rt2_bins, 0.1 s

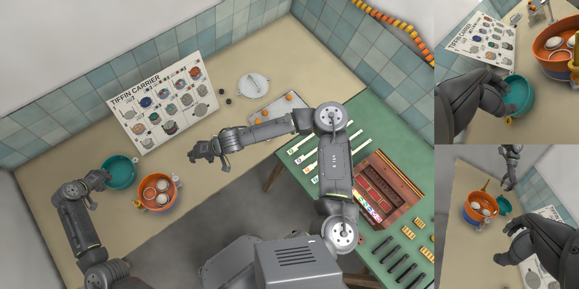R 501 -74 1013, 1 1 -100, 65 76 1, 46, tips 13 10 104, 20 68 105, 5 69 105, -8 34 55, -18 33 50. L 654 270 932, 0 0 -100, -52 85 0, 24, tips 13 -21 104, 18 -58 105, 3 -58 105, -10 -58 102, -23 -59 92. Base. Camera 185 76 2026, 31 -21 -93, -57 -82 0

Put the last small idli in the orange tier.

0 128 109 128 129 129 117 109 128 128 128 128 128 128 128 128 128 128 128 128 128 128 128 128 128 128 128 128 128 180 128 128 128 128 128 128 128 128 128 128 128 128 128 128 128 128 128 128
